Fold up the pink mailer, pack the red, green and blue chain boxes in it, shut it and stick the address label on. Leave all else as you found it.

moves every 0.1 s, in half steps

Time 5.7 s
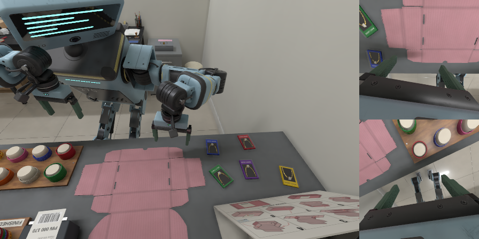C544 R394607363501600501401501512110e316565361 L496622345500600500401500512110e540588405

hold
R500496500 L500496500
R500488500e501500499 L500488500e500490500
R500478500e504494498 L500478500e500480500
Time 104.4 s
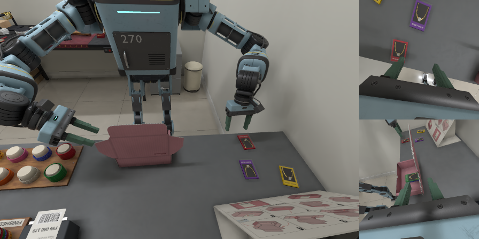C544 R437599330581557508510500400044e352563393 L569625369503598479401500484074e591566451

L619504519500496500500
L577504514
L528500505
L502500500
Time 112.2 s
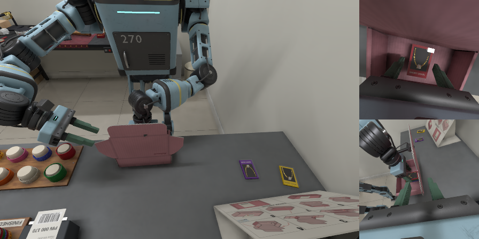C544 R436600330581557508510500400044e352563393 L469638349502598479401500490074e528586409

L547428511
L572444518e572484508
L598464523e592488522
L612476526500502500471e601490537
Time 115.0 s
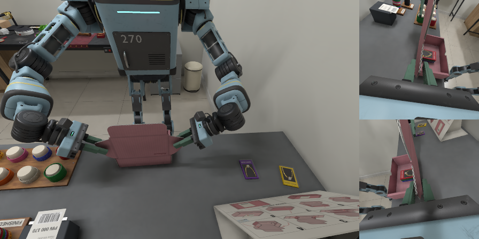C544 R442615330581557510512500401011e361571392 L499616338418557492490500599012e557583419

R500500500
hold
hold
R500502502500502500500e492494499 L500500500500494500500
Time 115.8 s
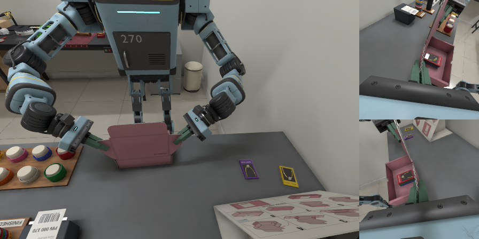C544 R442615331582557491489500401002e352570396 L498616340427557462454500589002e565588430

R501504506500536500500 L495502508502442498500
R501504506500536500500e467474510 L493502507502444498500
R501504506500534500500 L493502505502450500500
R501504506502530502500 L494502503502456500500
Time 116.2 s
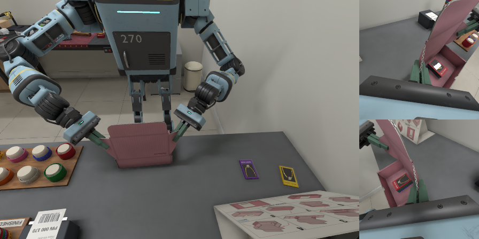C544 R443615332577557470464500407002e344566399 L497616342447557437424500565002e568592440

R502504504502528502500 L494502501502456500500
R501504506502526502500 L494502499502456500500
R505504507500526500500e497524512 L492502499502454500500
R507504507500528500500e503556525 L492502497502448500500
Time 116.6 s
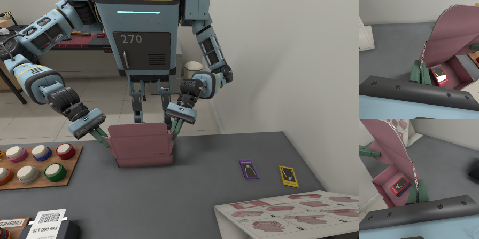C544 R443614334569557455445500416002e342565401 L496616342471556423406500535002e558602444

R507504507500530500500e513572530 L490502499502444500500e409546500
R508504505500532500500e523574531 L488502499504440500500e420526481
R510504503500536502500e531572526 L487504494504426500500e399518465
R510504503500540502500e540564520 L485504492504414500500e364514457
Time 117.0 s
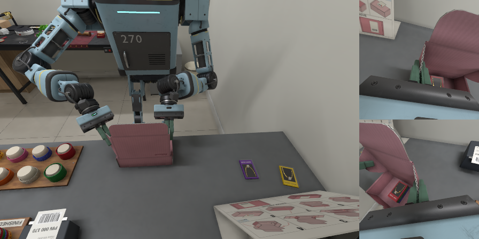C544 R444615335554557439425500434002e346580407 L494616342513557419401500484002e538610442

R508502501500538500500e541552513 L483502492504410502500e348500451
R506502499500530500500 L483502494502418502500e365482451
R504502496500518500500 L488502497502448500500
R504502498500512502500 L494502499504486500500
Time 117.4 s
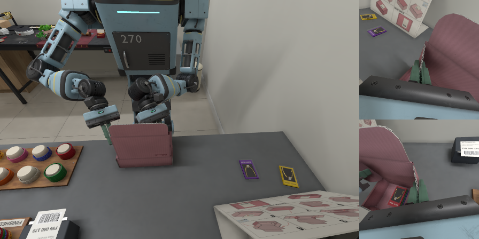C544 R444615335542557429414501450002e352589409 L491615340550556434420500440002e512608433

R510502499500536502500 L504504502504538500500
R516502500498568502500 L511504505502580500500
R522500502498584500500e641562497 L515504506502596500500e656508547
R520500500498586500500e650540490 L514504504504594500500e636492543
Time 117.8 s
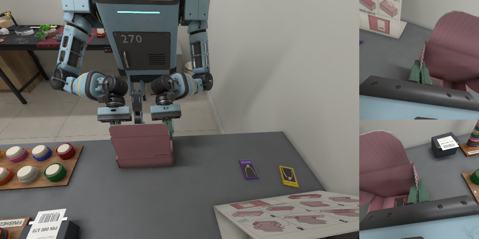C544 R447615335504558418400501496002e371599410 L494615341509557418401500490002e532611440

R517498496498582500500e650518488 L508504501502586498500e613480533
R515498496498578500500e644500488 L504504500502576500500e607462512
R514498498500556500500 L502502498502556500500
R512498501500524502500 L502502498502532500500
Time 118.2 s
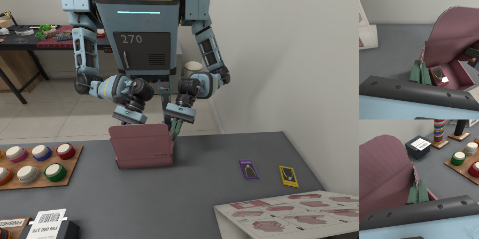C544 R449615335465558426410500543002e398600408 L497615341471557423407500536002e555604444

R502500502500480502500
R493502505500438502500 L492502499
R487502507502412502500e348498511 L492502499502502500500
R487502507502404502500e336472508
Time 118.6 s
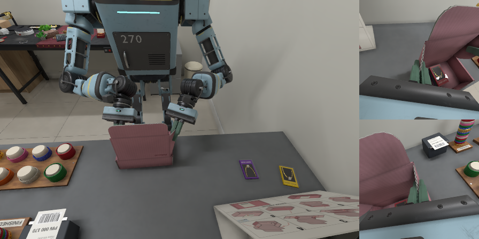C544 R446615335502557418400501498002e380601409 L497615341468557424408500539002e557602444

R490504503502406502500e347450505
R492506501502410502500e365428497
R492504501502430502528e406434492 L494502499500500500528
R496504502502466502500e458466493
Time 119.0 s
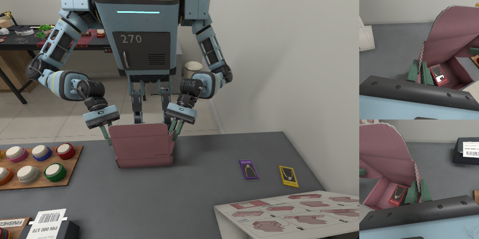C544 R444615335546557432417501444018e352588410 L496616342468557425408500539016e557602444

hold
hold
hold
hold
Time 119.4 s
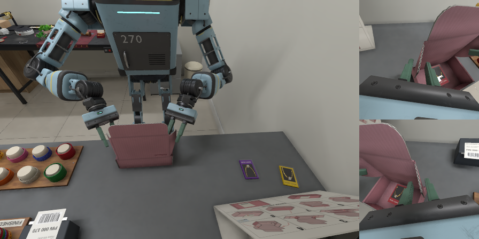C544 R444615335546557432417500444030e351587409 L496615341468557424408500539030e557603443

R494480503500498500506 L504482504500502500506
R486444515500496500500 L510444517500504500500
R480426518500486500511 L516426522500514500512
R481438512502470500500 L516436516502530500500
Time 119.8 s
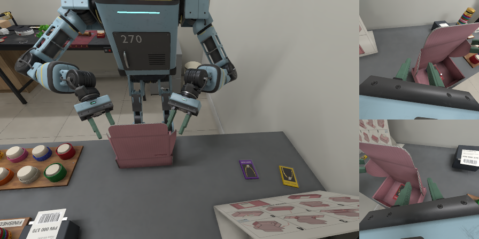C544 R441603338551557436422500437042e346582408 L498604345462557427411500546042e562599442

R482462500502460500500 L518460504502542500500e554448488
R485484492502458500500 L515484494500544500500e529466489
R487496489500458500500 L513496491500542500500e518474486
R487498487500460500500 L511498491500542500500e514472479
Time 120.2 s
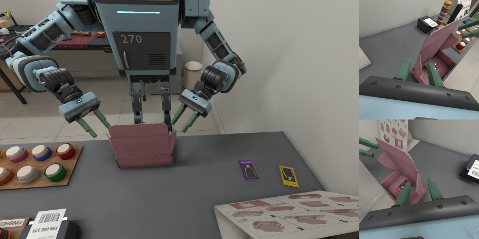C544 R439600336568558455445500416042e338569406 L501601344442558443430500571042e570591440

R487498487502458502500 L511498489500544496500e507470471
R490502485503456506500 L511502489503544494500
R494504485503454508500 L507504489505546492500
R498502486501450512500e548516467 L507506487505550489500
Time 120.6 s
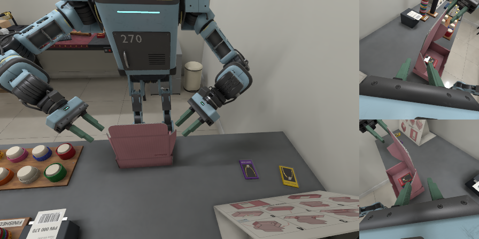C544 R437600333576561477471500404042e341564402 L503601341430561463453500588042e570584432

R500506482502442520500 L504506482506558481500
R500510478503438526500 L504508478507562475500
R500502484502456518500 L502506484504542482500
R498502496 L503504494503516492500
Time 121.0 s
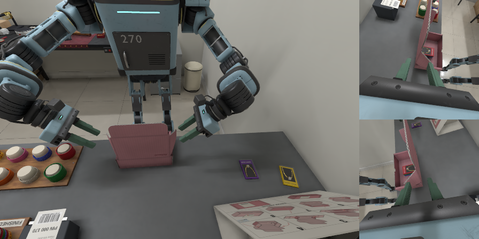C544 R437601329570571507510500401042e356563391 L504602337430571493491500600042e560575415

hold
hold
hold
hold
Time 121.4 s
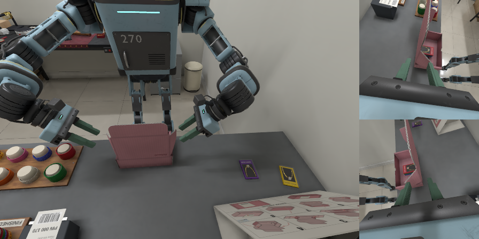C544 R437601330569572508511500401042e356563391 L504602338431572495492500600042e560575415

hold
R500500502 L500500500
hold
L500502498
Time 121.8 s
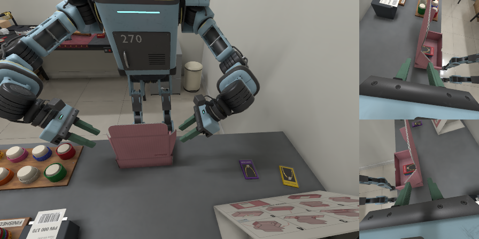C544 R437601330569572507511500401042e356563391 L504602338431572494492500600042e560575415

hold
hold
R507534495500498500500 L501532494500498500500
R513562489 L499560490500496500500
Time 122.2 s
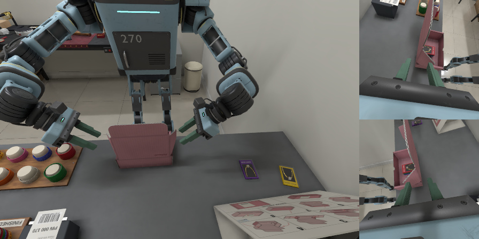C544 R438606329569572508512500401042e357564391 L504607337431572494491500600042e559575415

R519554494 L491556493500496502500
R520520498500500496500 L482522496498498504500
R525506509501500492500 L472504503499500508500
R531502513501500488505 L467502506499500512504
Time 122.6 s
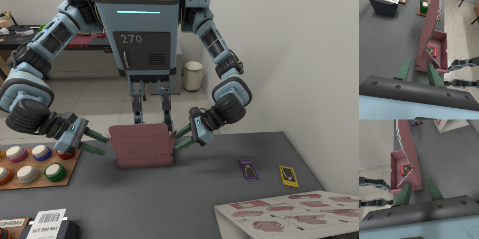C544 R442611329571570509512500401042e362568390 L501612336429570493490500599042e557579415

R533498510502500486500 L468500502498500514500
R531500507502500486500 L470500501498500514500
R527500507502500486500 L472500501498500514500
R525500507502500486491 L474500501498500514492
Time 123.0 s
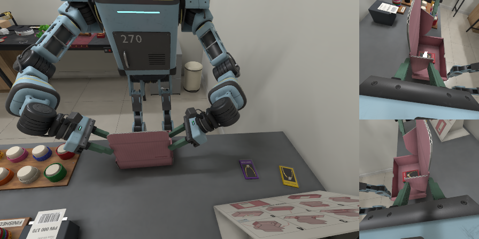C544 R449611332579561510512500401047e363572391 L494612337421561492490500599046e554582416

R526500505501500488500e506508501 L474500499499500510500
R526500505501500494480 L474500499499500506486
R524500503 L474500497500500504500
R524498499500500498490 L477500493500500502490
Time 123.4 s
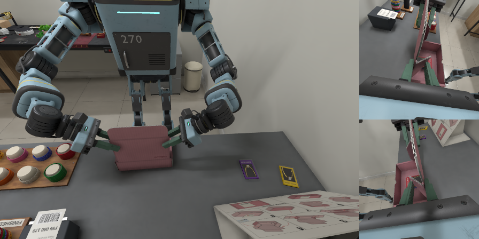C544 R453611332581558510512500401021e365573391 L489612336418557492490500599022e552584416

R517500496500500498473 L485500492500500500490
R509502493 L493500493500500500491
R505502492 L497502492500500500491
R503502492 L497502494500500500495
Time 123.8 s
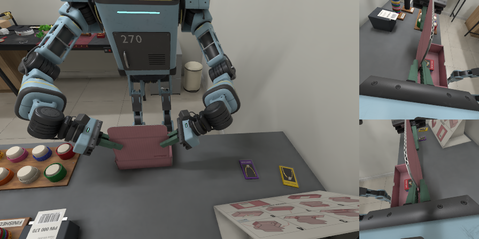C544 R455611331582557511513501401007e368573390 L487612335419557491490500599007e550584414

hold
R503502494
hold
hold
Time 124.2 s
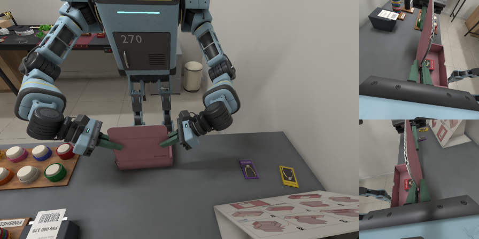C544 R455611331581557511513501401007e369573390 L487612334419557491490500599006e549584414

R500508516474504497500 L496506518476500497500
R500510536450502495500 L494508536450500495500e551542570
R499518550436502493500 L493516549438500493500
R499524550432500493500 L493522549432500493500
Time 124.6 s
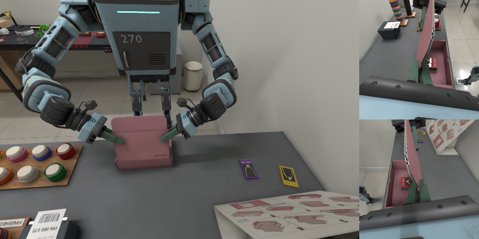C544 R454612338584554489511464407007e357578398 L487614342421554471490535593006e557590426

R499530548431500490500 L493528547430500494500
R499534546433498491500e455538565 L491532545432500495500
R500534540439498491500e469536559 L492534537436500493500
R502534534445498492500e484540555 L495534532442500494500
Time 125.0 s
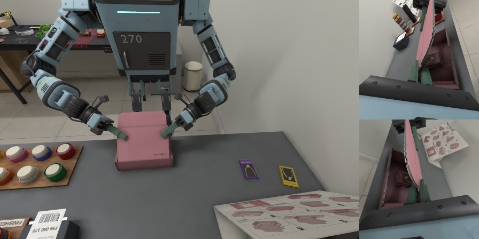C544 R453618345586540469509428431007e346586412 L486619350423540450493572569006e562601446

R503528525456500493500e495536544 L496528522456500497500
R502516514476500495500 L497514510478500500500
L496504502494500501516
hold
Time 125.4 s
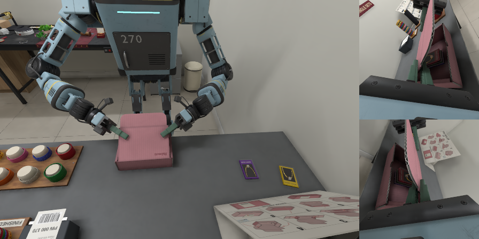C544 R453622348587531461506415448007e345590417 L485623352424531443495585553016e561604453

hold
hold
L517494512
L550484536
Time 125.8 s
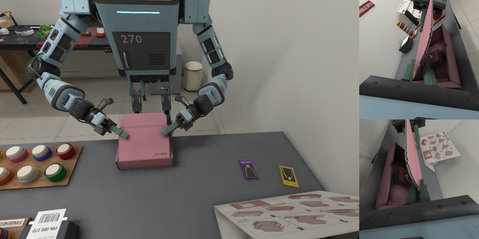C544 R453622348587530461506415448007e346590417 L486622353423531443495585553023e561604454

L573470546504496496500
L570456540513490491500
L544448523522484486500e551458512
L516446504528480483500e509488487
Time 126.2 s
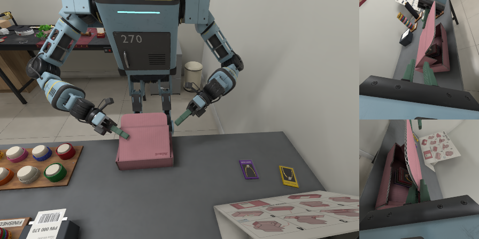C544 R453622349587531461507415448007e346590417 L500614361430540441495580560022e574596461

L501446492530476481500e482506462
L493448487533472477532e475502435
L475454487533468471500e471486398
L455458487534466467500e448480368
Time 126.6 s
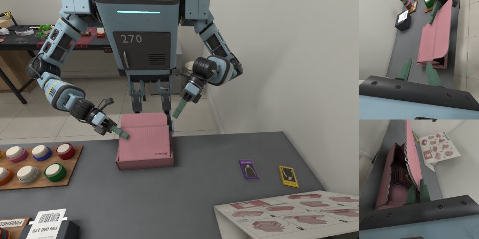C544 R453622349587530461507415448007e346590417 L498603359450564441494565576038e570595448

R500500500 L437464489534466462500e410478349
L420468491535466458500e374470345
L409480490529470459500
L403506489520480468500
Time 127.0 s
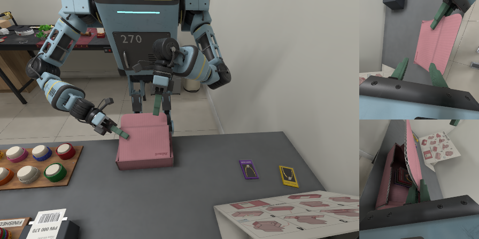C544 R453622349587530461506415448007e346590417 L481596357485586451491548587054e546589417

L399524487513488475500
L399530485510490479500
L417524487508492485500
L454514495503496492500
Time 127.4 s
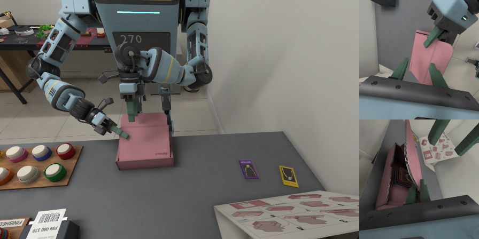C544 R453622349587530461506415448007e346590417 L459601354505591458491542590054e522584406

hold
hold
hold
hold
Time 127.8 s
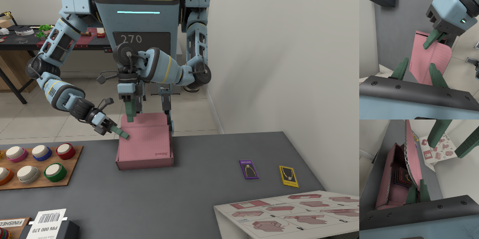C544 R453622349587531461507415448007e346590417 L459602354505591458491542590054e520584406

hold
L500500500
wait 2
L496522514
L497544528
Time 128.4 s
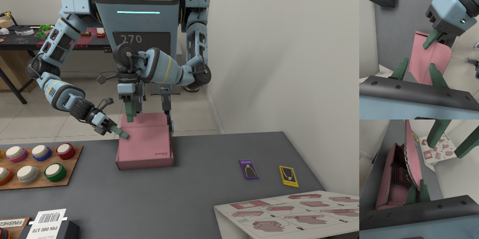C544 R453622349587531461506415448007e346590417 L459603355504591458491542590054e520585407

L497550528
L498540516
L499542506
L500546498
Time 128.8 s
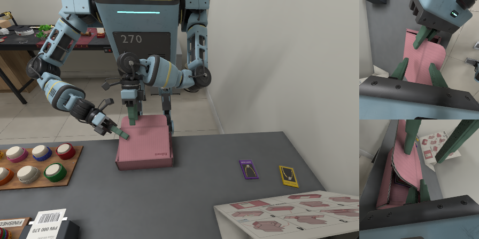C544 R453622349587531461507415448007e346590417 L458612359504591458491542590054e522590411

L503550494
L503550490
L504540482
L503530474
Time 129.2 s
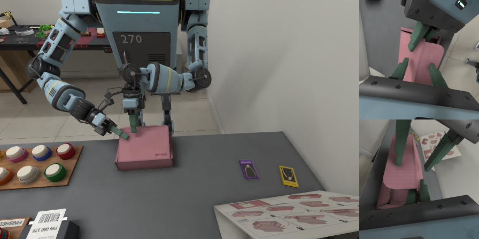C544 R453623349587531461507415448007e346590417 L459620357504591458491542590054e523592413

L503520476
L502510480500500500494
L504504484
L504502484
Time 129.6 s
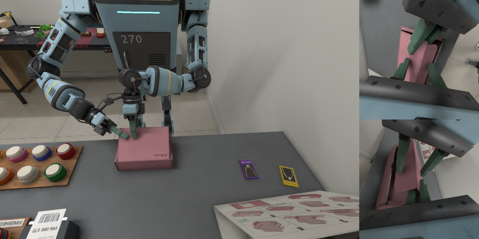C544 R453621348587530460506415448007e346590417 L459623354504591459491541591049e522591412

R503508510494498497500 L501508490
R502512514486496498500 L501512494
R502516516484496498500 L500514500
R502516514482498498500 L500514500496498500497
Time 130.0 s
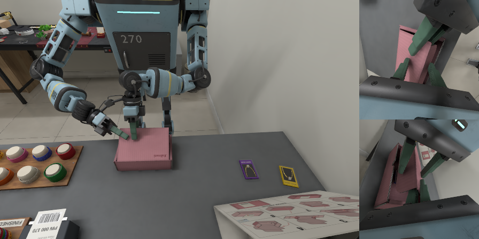C544 R453623349587526458505410456007e347594421 L459625354504591459491541591049e522592413

R502520514480498498500 L500514502
R503520512480498498500 L500514504
R503514510488498497500 L498508502
R503508508 L498502500500500502500
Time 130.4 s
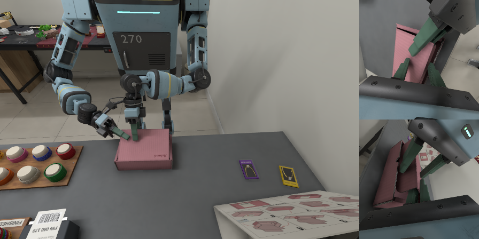C544 R453626350587519455504406467007e351602429 L459628355505591458491542590048e522594414

R503504506498498500500
hold
hold
hold
L497502508500500502520
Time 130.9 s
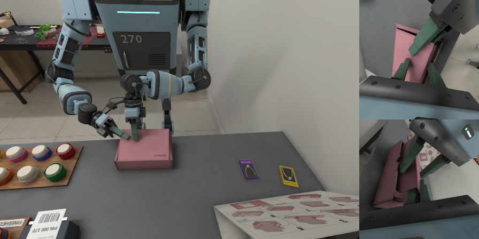C544 R453626350587519455504405468007e352602429 L459628355505591458491542590048e523594414

R502504504500498500511 L496506520
R502504504 L498506516
L499504506
hold
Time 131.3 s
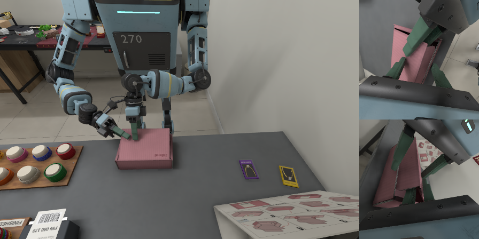C544 R453626351588519456504405468018e352602430 L459629358504591458490542590068e523595416

R496500502
R472494515
R445488526502502500512
R433482521508506503500e432456515 L500502500
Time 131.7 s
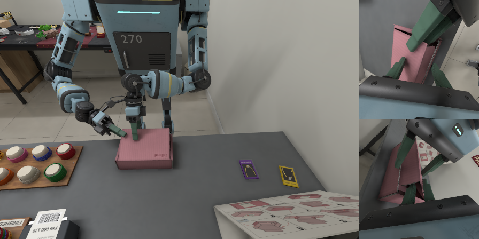C544 R447625354587519456504406467026e347601433 L459629358504591458490542590068e523595416

R439482505511508507500e426430482 L500502500500500498508
R458488493513510511500e442424459 L500506502
R475494489513510509500e461432455 L500510504
R485488488511508505500e479454470 L500508504
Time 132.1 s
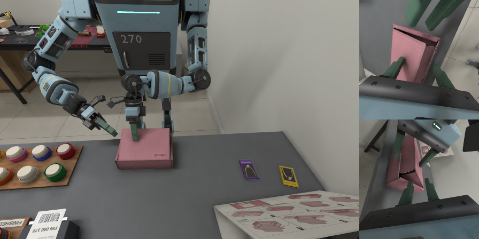C544 R438622353583529452508409459030e334586427 L459630358505590457491543590076e523595416

R485490488511506505500e491482491 L499512506
R487492487511508507500e498500502 L499512508
R485494486511510507500 L499514508
R482488478515514510500 L499514506
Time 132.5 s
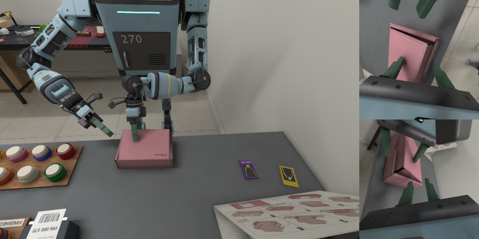C544 R435620351579536450509413452030e333585427 L458632359505590457491543590076e523596417

R470482459526522519500 L499520506
R458478439533530528500 L499528506
R454480427529534529500 L500530504
R455488419519536526506 L500526502
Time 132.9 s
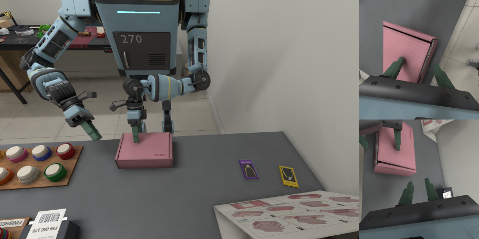C544 R427616339560559446511427433030e338586422 L458637361505590457491543590076e523598419

R458498411507536525500 L500516502
R461504399493536523500 L500494502
R464512389481534524500 L502460502
R467518382471532525500 L509434493503488506460
